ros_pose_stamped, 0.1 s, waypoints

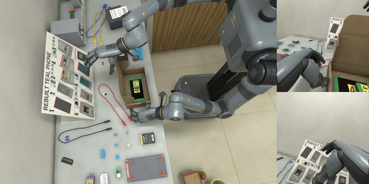R 759 145 1130, 45 36 -82, 89 -9 45, 88, tips 17 -6 123, 28 99 125, 6 99 125, -17 99 121. L 607 276 928, 37 -57 -74, -85 -53 -2, 47, tips 17 -15 123, 26 -78 125, 6 -79 125, -15 -79 121. Base. Camera 584 503 1792, 2 -34 -94, -100 6 -4
right_pose: {position: {x: 0.7593, y: 0.1451, z: 1.1304}, orientation: {x: 0.672, y: 0.676, z: 0.302, w: 0.034}}
right_gripper: {position: 0.0884}
right_thumb: {thumb_x: 0.0168, thumb_y: -0.0058, thumb_z: 0.1235}
right_index: {index_x: 0.0284, index_y: 0.0990, index_z: 0.1247}
right_middle: {middle_x: 0.0056, middle_y: 0.0991, middle_z: 0.1248}
right_ring: {ring_x: -0.0172, ring_y: 0.0988, ring_z: 0.1213}
left_pose: {position: {x: 0.6068, y: 0.2761, z: 0.9279}, orientation: {x: 0.813, y: -0.457, z: 0.321, w: 0.168}}
left_gripper: {position: 0.0473}
left_thumb: {thumb_x: 0.0166, thumb_y: -0.0149, thumb_z: 0.1227}
left_index: {index_x: 0.0264, index_y: -0.0784, index_z: 0.1250}
left_middle: {middle_x: 0.0056, middle_y: -0.0791, middle_z: 0.1246}
left_ring: {ring_x: -0.0155, ring_y: -0.0793, ring_z: 0.1208}
base: {forward: 0.0000, left: 0.0000, turn_left: 0.000}

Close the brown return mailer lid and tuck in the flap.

right_pose: {position: {x: 0.7601, y: 0.1445, z: 1.1155}, orientation: {x: 0.672, y: 0.675, z: 0.304, w: 0.035}}
right_gripper: {position: 0.0883}
right_thumb: {thumb_x: 0.0169, thumb_y: -0.0057, thumb_z: 0.1235}
right_index: {index_x: 0.0281, index_y: 0.0981, index_z: 0.1247}
right_middle: {middle_x: 0.0056, middle_y: 0.0993, middle_z: 0.1248}
right_ring: {ring_x: -0.0171, ring_y: 0.0986, ring_z: 0.1213}
left_pose: {position: {x: 0.6076, y: 0.2749, z: 0.9243}, orientation: {x: 0.812, y: -0.455, z: 0.325, w: 0.168}}
left_gripper: {position: 0.0498}
left_thumb: {thumb_x: 0.0127, thumb_y: -0.0119, thumb_z: 0.1238}
left_index: {index_x: 0.0268, index_y: -0.0785, index_z: 0.1250}
left_ring: {ring_x: -0.0159, ring_y: -0.0795, ring_z: 0.1208}
base: {forward: -0.0007, left: 0.0000, turn_left: 0.001}
